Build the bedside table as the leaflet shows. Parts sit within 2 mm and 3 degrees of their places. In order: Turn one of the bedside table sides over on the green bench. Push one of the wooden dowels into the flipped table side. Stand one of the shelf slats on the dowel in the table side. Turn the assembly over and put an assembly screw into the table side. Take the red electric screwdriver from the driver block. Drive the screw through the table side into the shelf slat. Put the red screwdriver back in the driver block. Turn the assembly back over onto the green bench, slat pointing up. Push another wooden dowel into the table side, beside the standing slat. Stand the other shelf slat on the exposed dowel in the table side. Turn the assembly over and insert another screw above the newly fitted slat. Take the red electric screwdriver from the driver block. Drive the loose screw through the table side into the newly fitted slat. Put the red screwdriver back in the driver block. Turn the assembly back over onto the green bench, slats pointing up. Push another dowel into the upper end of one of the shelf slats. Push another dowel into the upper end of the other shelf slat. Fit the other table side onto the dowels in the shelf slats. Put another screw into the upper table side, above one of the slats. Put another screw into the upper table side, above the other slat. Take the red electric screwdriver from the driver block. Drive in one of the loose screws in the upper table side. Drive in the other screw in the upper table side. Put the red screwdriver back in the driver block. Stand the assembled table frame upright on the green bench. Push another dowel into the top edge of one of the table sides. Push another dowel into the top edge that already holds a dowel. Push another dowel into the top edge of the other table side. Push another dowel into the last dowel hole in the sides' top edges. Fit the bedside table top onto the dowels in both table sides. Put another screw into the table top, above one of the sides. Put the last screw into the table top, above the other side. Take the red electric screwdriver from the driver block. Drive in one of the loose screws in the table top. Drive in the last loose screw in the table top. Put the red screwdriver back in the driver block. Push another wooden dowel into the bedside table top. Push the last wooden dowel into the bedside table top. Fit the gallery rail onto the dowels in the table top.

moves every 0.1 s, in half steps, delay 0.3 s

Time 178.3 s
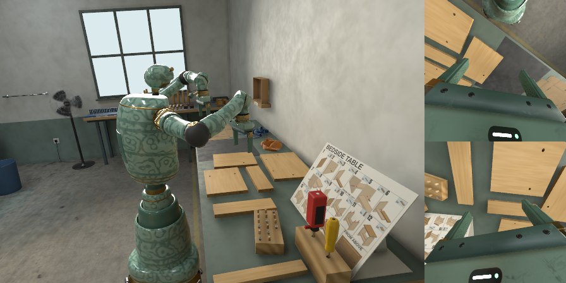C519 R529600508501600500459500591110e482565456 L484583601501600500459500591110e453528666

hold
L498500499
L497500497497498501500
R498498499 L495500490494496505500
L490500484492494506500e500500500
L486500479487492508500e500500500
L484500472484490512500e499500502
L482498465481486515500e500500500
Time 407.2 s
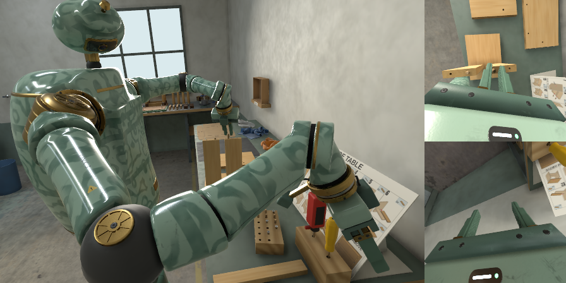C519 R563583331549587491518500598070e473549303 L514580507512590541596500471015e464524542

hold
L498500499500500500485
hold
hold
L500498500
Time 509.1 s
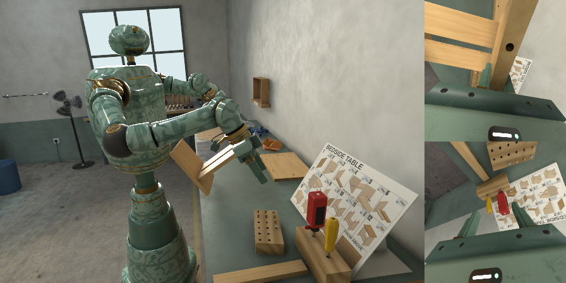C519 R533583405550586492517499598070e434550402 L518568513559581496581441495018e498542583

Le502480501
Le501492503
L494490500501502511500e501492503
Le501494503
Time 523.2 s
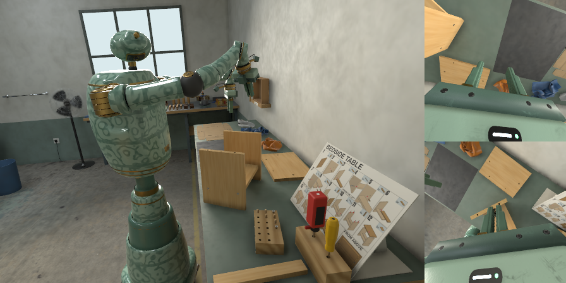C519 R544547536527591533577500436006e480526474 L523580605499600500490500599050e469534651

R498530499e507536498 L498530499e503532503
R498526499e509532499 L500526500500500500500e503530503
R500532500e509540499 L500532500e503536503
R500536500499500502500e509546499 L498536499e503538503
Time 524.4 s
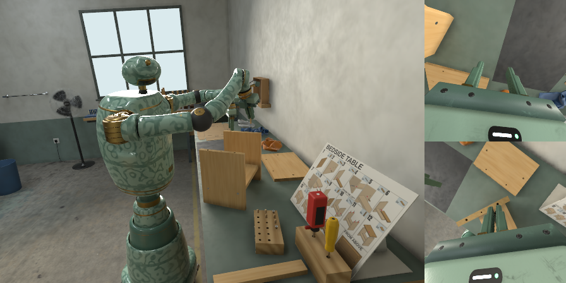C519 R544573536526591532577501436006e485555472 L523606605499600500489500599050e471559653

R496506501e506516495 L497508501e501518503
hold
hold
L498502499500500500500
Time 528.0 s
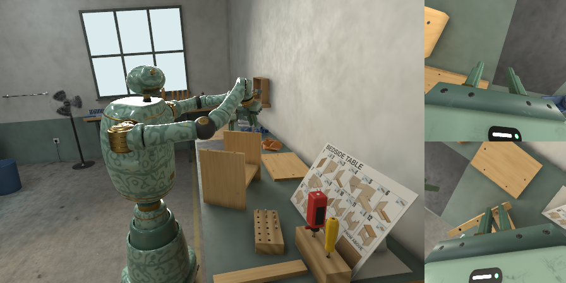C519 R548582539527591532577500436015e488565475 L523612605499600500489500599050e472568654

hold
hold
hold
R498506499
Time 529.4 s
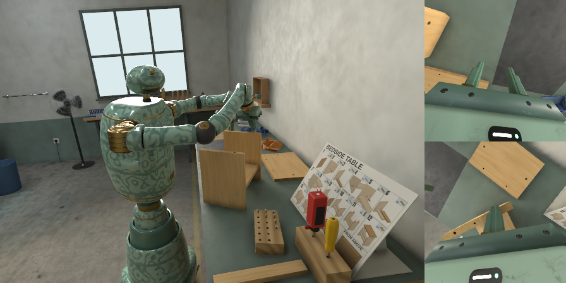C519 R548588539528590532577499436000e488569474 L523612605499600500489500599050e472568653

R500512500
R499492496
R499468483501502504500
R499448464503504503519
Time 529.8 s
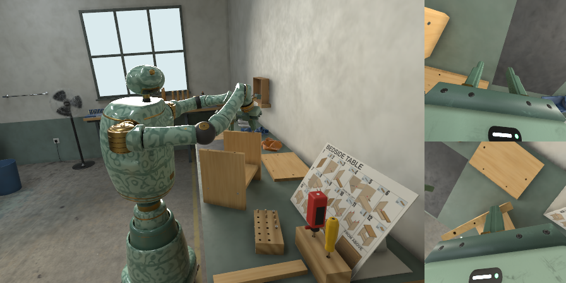C519 R548588539528590532577499436000e488569474 L523612605499600500489500599050e472568653

R501472431507506504500
R503510403511508505500
R502532387512510508500
R498534386510510507500
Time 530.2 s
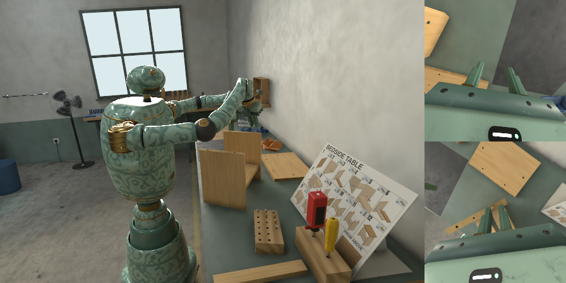C519 R548581531526590534575503434019e488566468 L523612605499600500489500599050e472568654

R493532389511512505500
R491532388511514504500
R492534386509516505500
R489534388507516504500
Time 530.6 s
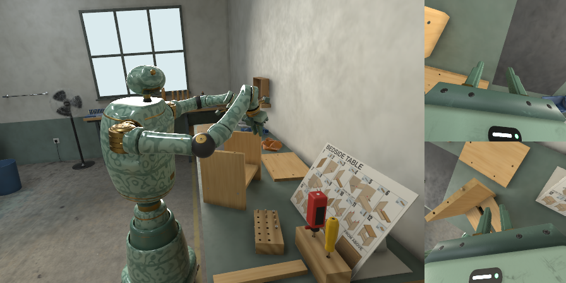C519 R548588507526588540569512429019e485577447 L523612605499600500489500599050e472568654

R487534389507516504500
R482538390507518504500
R482544392503520503500
R482552396501520503500
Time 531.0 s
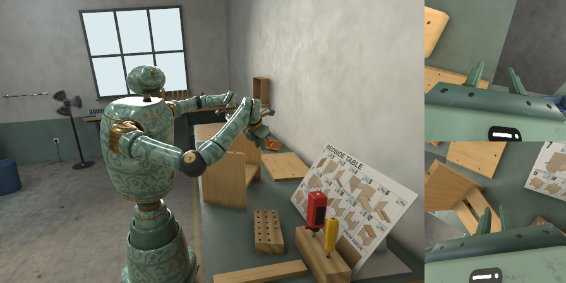C519 R546595482528586542560518422019e476585429 L523612605499600500489500599050e472568654

R480564404497522501500
R478578416491524501500
R479594433481526500500
R479602452475526499500
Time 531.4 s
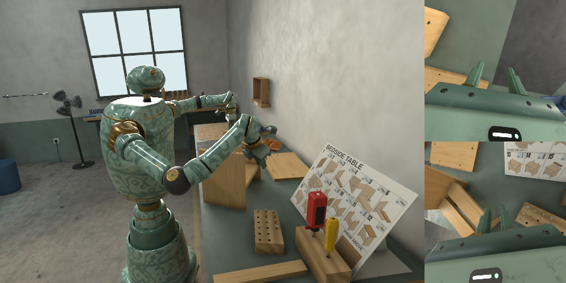C519 R542607460534586538547520414019e463593416 L523612605499600500489500599050e472568654

R481590473476522497500
R483572488478518497500
R490540497486510498500
hold
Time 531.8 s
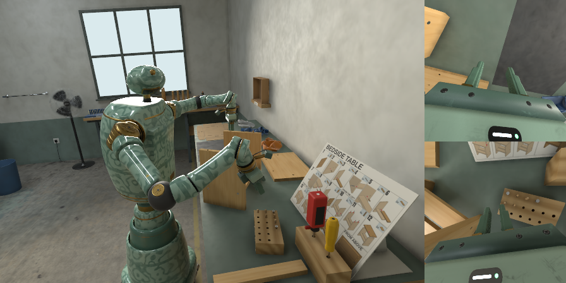C519 R538627448540590518530506405019e453602412 L523612605499600500489500599050e472568654

R497500501
hold
hold
R500500500
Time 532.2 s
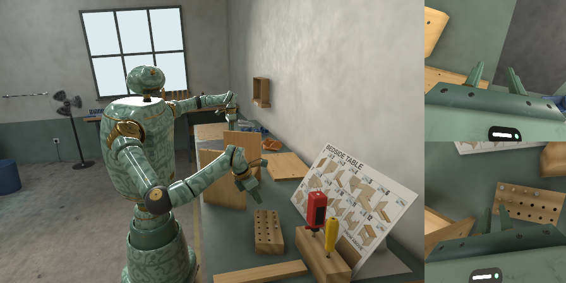C519 R537633448541590511525500403019e451604412 L523612605499600500489500599050e472568654

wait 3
R503524499e497518510
R506548495
R503550497
R501534498
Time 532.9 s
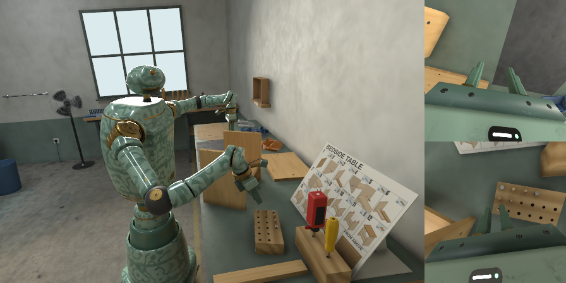C519 R537633448541590511525500403019e451605413 L523612605499600500489500599050e472568654

R499518502
R500504500
hold
R498498499500500500481
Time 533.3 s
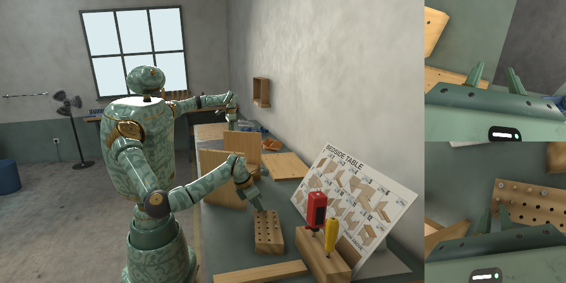C519 R537643447541591511526500403019e450609414 L523612605499600500489500599050e472568654

hold
hold
hold
hold
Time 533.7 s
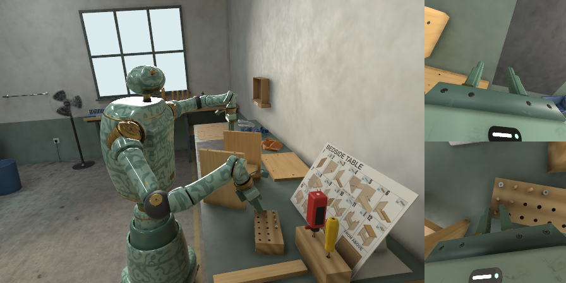C519 R537643447541590511526500403006e450609414 L523612605499600500489500599050e472568654

hold
R500484500
R500466500
R492442498
R488420498502498501500
R496402507513492498500
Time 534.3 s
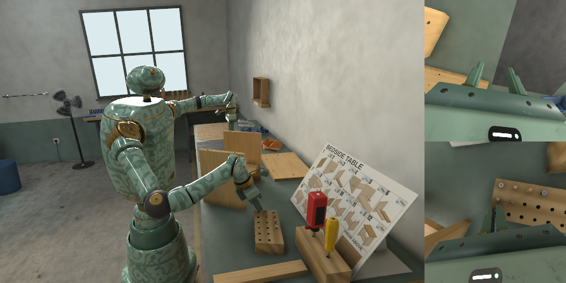C519 R538639447541590511525500403006e450607414 L523612605499600500489500599050e472568654

R505394523524484497500
R513394544526478498500
R517400566524476497500
R515412584516478497500
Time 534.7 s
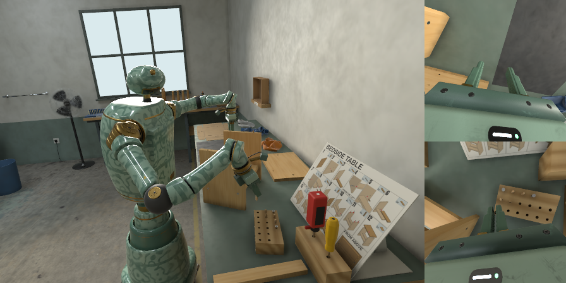C519 R537620450542588521531508405006e453599410 L523612605499600500489500599050e472568654

R510426595509480497500
R501440605505480497500
R491452608501478498500e552478550
R482458612498478499500
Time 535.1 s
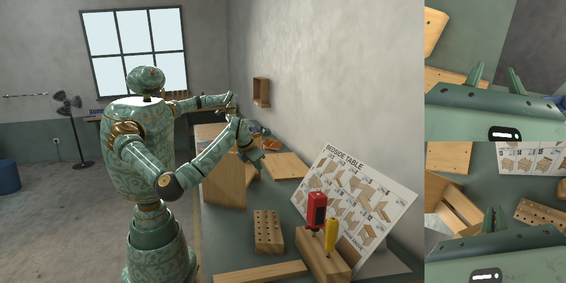C519 R540600467538584539547519414006e464591416 L523612605499600500489500599050e472568654

R474464611496480499500
R467468611494480500500
R466472609494482500500
R464474608494482500500
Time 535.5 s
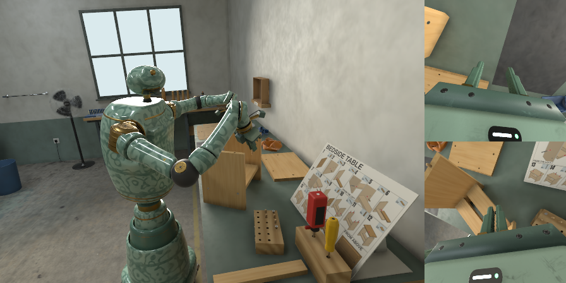C519 R538592488533584543559518421006e472587424 L523612605499600500489500599050e472569654

R462476608492484500500
R460476609490486499500
R458476606488488498500
R456478606487490496500e522460584
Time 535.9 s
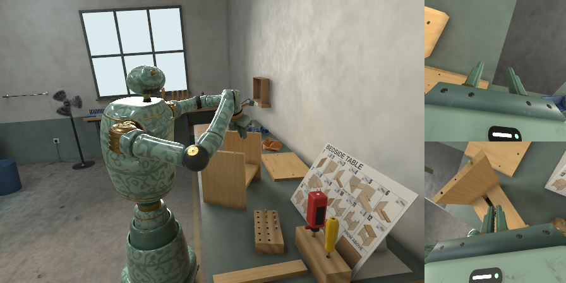C519 R529586515526587542570513430006e483577440 L523612605499600500489500599050e472569654

R458480602487492494500
R462484587489494495500
R471488564493496496500
R485494535497498497500
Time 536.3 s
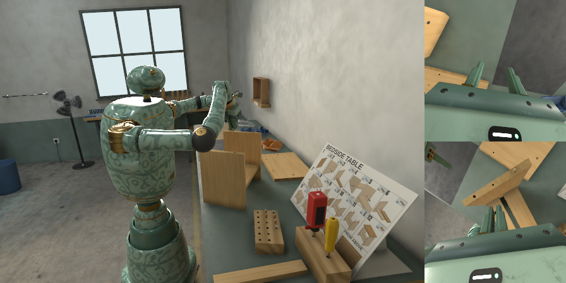C519 R520581538525590535575504435006e488567459 L523612605499600500489500599050e472568654

R495496511
hold
hold
hold
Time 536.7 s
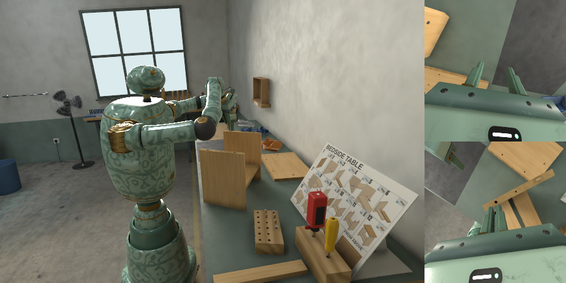C519 R516580547527591532577500436006e488563467 L523612605499600500489500599050e472568654

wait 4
R506504506
R514510515
R519514521503500499500
R517516518
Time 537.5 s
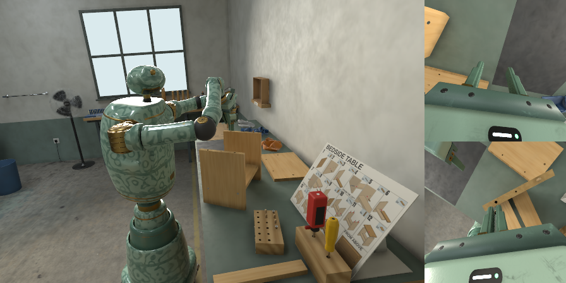C519 R517580547527591532577500436006e488563467 L523612605499600500489500599050e472568654

R510516509
R501516503
R497514501
R498512499
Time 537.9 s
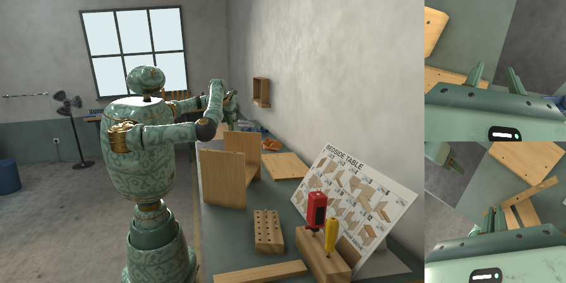C519 R520583551527591533577500436006e488566471 L523612605499600500489500599050e472568654

R498510499
R498508499
R499506497
hold
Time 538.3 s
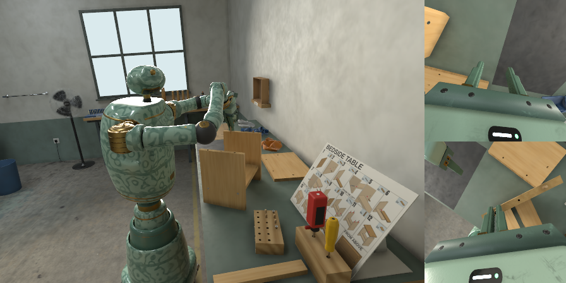C519 R521586551527590533577500436006e488568470 L523612605499600500489500599050e472568654

hold
hold
hold
R498500499500500500510
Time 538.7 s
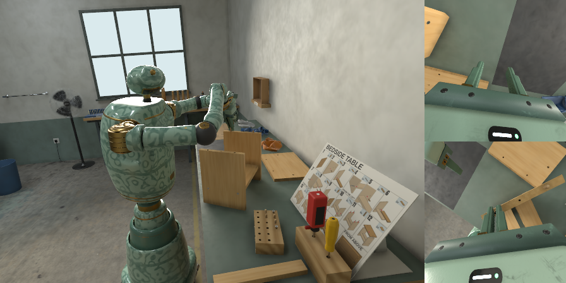C519 R520587551528590533577500436006e488569470 L523612605499600500489500599050e472568654

R498500499500500500509
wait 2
R500494500
R500480500
R500468500
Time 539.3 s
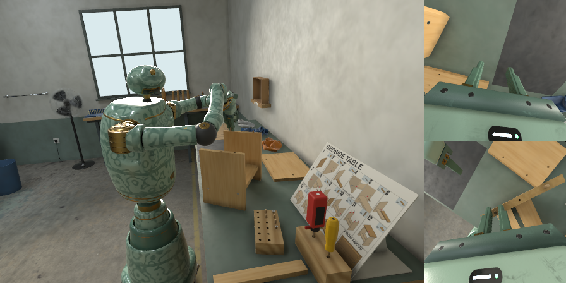C519 R520587551528590533577500436015e488569470 L523612605499600500489500599050e472568653

R500476500
hold
hold
R500500500500500500485
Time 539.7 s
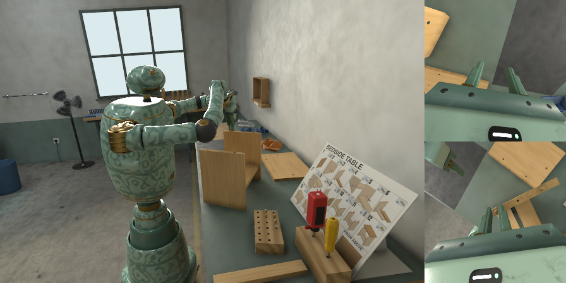C519 R521583551528590533577500436015e488566471 L523612605499600500489500599050e472568654

hold
hold
hold
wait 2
R498500499
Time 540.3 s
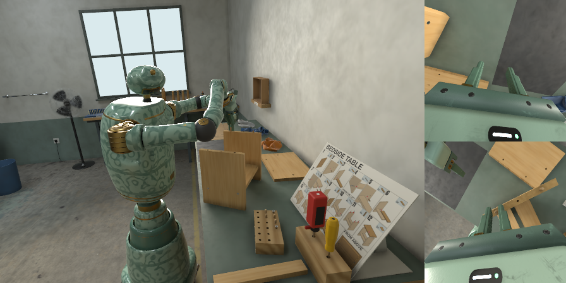C519 R521582551527590533577500436015e488565471 L523612605499600500489500599050e472568654

R498506499
R500512500
R499520502
R499524502
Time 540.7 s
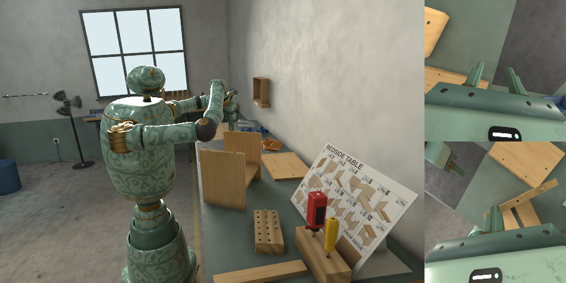C519 R521583551527590533577500436000e488566471 L523612605499600500489500599050e472568654

R499526502
R499530502
R499530502
R499528502
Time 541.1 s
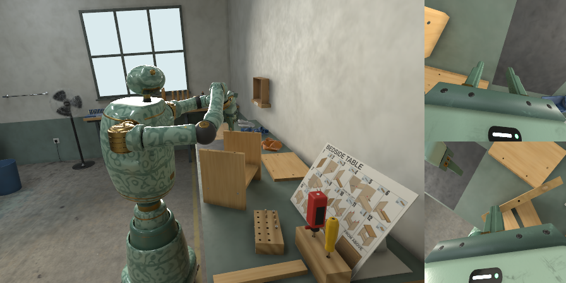C519 R521587552528590533577500436000e488569471 L523612605499600500489500599050e472568654

R499530502
hold
hold
R500512500
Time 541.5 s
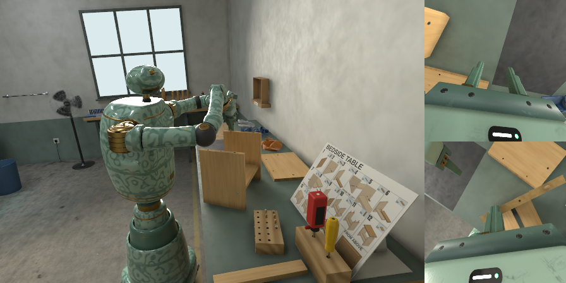C519 R521588552529589534577500436000e488570470 L523612605499600500489500599050e472568654

R499492496
R504468480499502504500
R511448459503506505519
R522472429506512506500
R533506401506518506500e495526423
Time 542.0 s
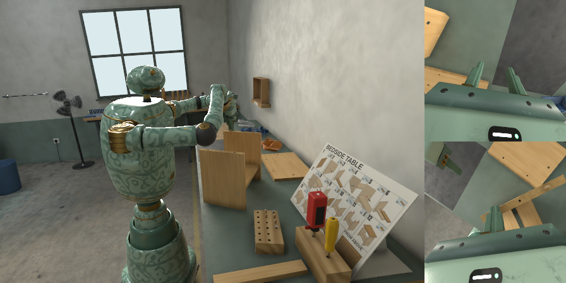C519 R521588551528590533577500436000e488569470 L523612605499600500489500599050e472569654

R537524388508520509500
R534526385508520509500
R529526386506522506500
R529526386506524506500
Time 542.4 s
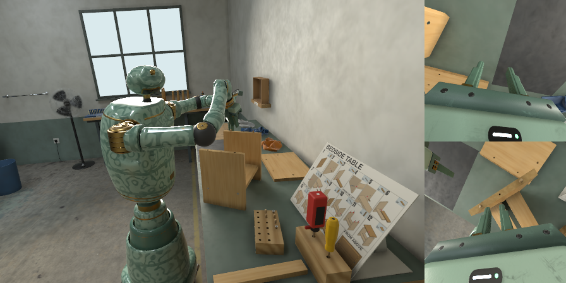C519 R527583534527590534569506428019e487570454 L523612605499600500489500599050e472569654

R529526386506524506500
R528526383507524504500
R524526384507526504500
R520528383505526504500
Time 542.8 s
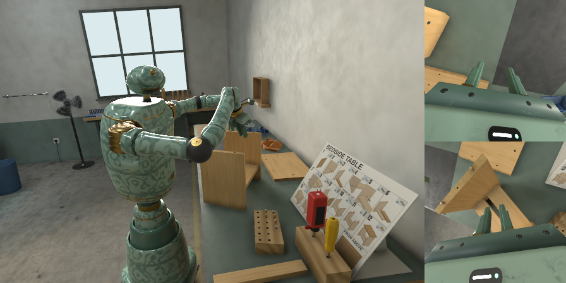C519 R534589509529589535556514418019e481577436 L523612605499600500489500599050e472568654

R518532382505526504500
R516534383503526503500e457528451
R511540384501528504500
R506548389499528504500
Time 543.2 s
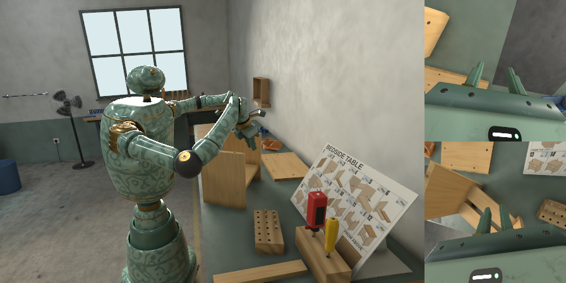C519 R539595483533588534539520410019e472582422 L523612605499600500489500599050e472568654

R504562394495528503500
R505578403489530501500
R507594423481534500500
R506604439475534499500
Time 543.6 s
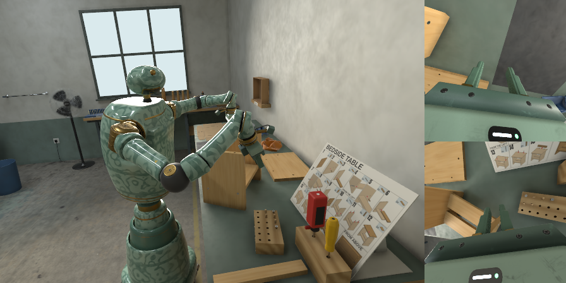C519 R541605458537589528519522404019e462588412 L523612605499600500489500599050e472569654

R505594458474530496500
R504574474476522497500
R501540490486512498500
hold
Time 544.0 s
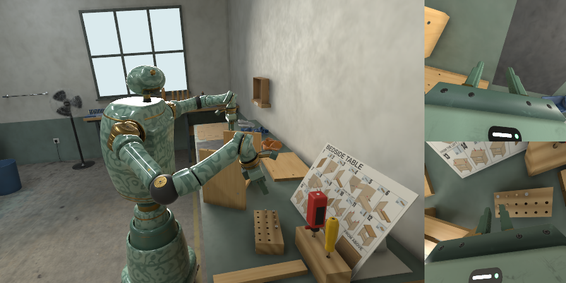C519 R543626441541591506495508400019e456596411 L523612605499600500489500599050e472569654

hold
hold
hold
hold
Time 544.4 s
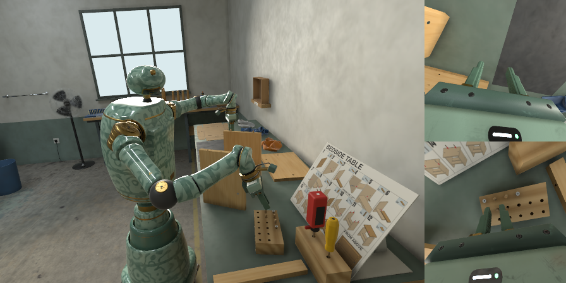C519 R543633439542591495487500401019e456598412 L523612605499600500489500599050e472569654

hold
R499500502
hold
hold
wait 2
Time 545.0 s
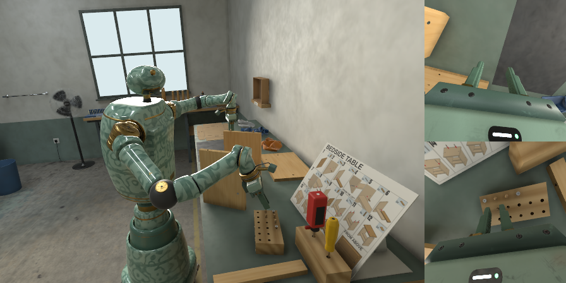C519 R543633439542591495487500401019e456598412 L523612605499600500489500599050e472569654

hold
R500498500
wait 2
R501522496
R504546495501500498500
R503546497
R501532498
R498516499
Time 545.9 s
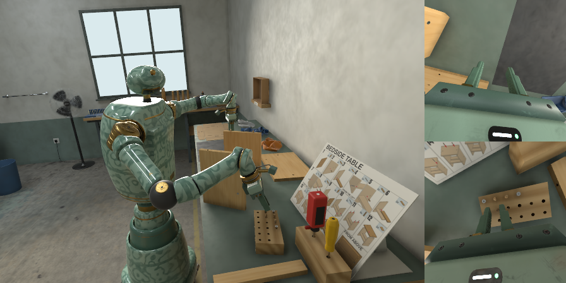C519 R544638439542591495487500401019e455601413 L523612605499600500489500599050e472569654

hold
hold
R500500500500500500481
hold
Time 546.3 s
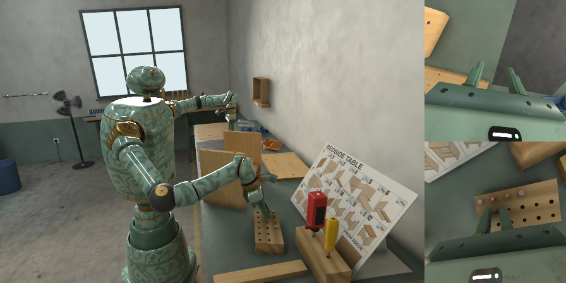C519 R544643439542590495487500401019e455602413 L523612605499600500489500599050e472569654

hold
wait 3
R498486499
R498468499
R498444499
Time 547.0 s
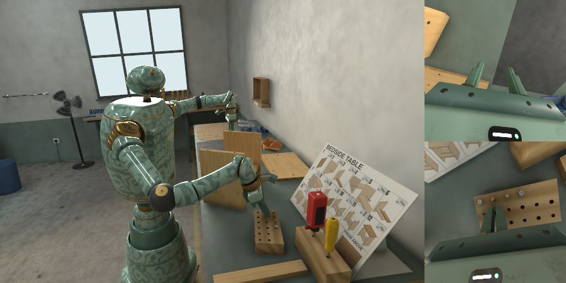C519 R544643439542590495487500401006e455602413 L523612605499600500489500599050e472569654

R495422503500496500500
R477410512501480503500
R459408523503462505500
R450408533503454505500
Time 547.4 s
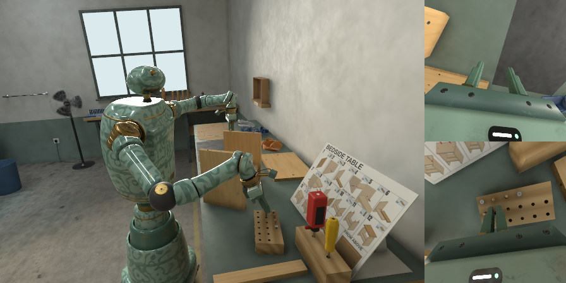C519 R544636438543590495487500401006e455600412 L523612605499600500489500599050e472569654

R450410541503452505500
R450414547501452504500
R448414551499452502500
R448416553500452500500
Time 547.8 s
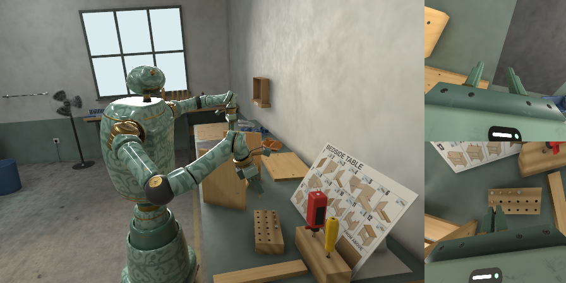C519 R535614444541591507514501401006e454589406 L523612605499600500489500599050e472569654

R449416555500452500500
R449420562500450500500
R453426565501452498500 L500498500
R462438561503460499500
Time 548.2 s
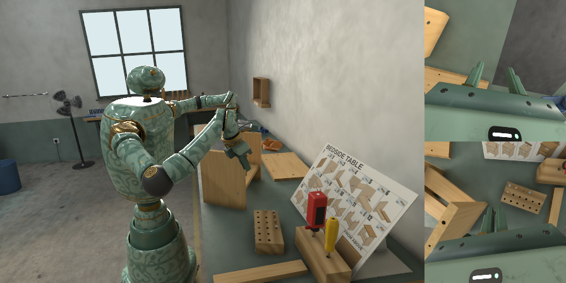C519 R524596455535591520548501412006e456579405 L523612605499600500489500599050e472569654

R471454552503468499500
R485476529503482499500
R495492511
hold
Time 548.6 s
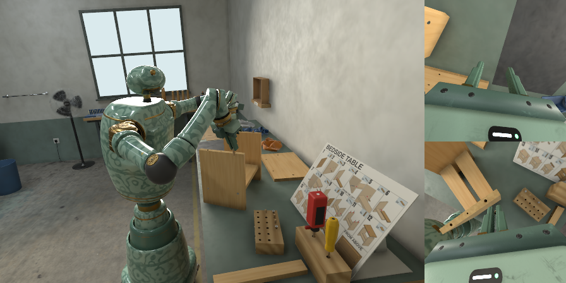C519 R515581468528591530573500432006e460571407 L523612605499600500489500599050e472569653

hold
hold
hold
hold
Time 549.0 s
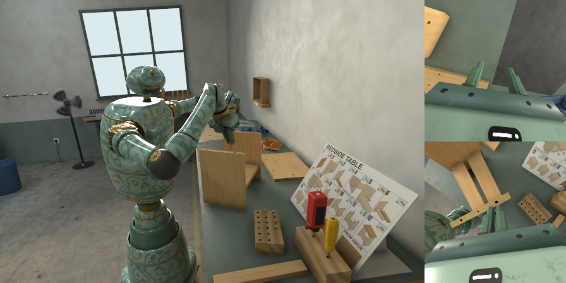C519 R514579471527591532577500436006e461571408 L523612605499600500489500599050e472569653

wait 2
R506504506
R514508515
R519514521
R519516519501500498500e519522521
R512518510
R503516503
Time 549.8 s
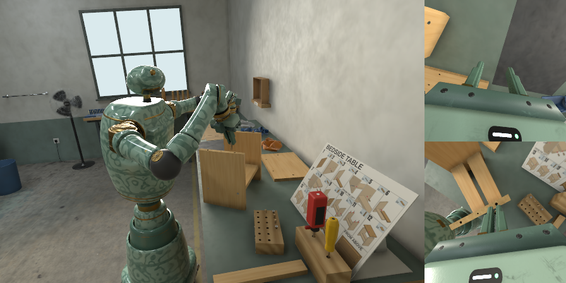C519 R516581473527591532577500436006e463572410 L523612605499600500489500599050e472569653

R497514501
R497514501
R498510499
R498508499
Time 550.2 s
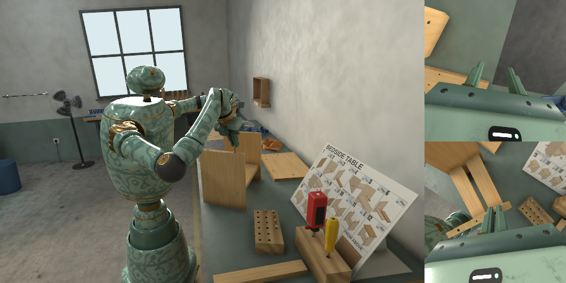C519 R518585475528590533577500436006e464577412 L523612605499600500489500599050e472568653

hold
hold
hold
hold
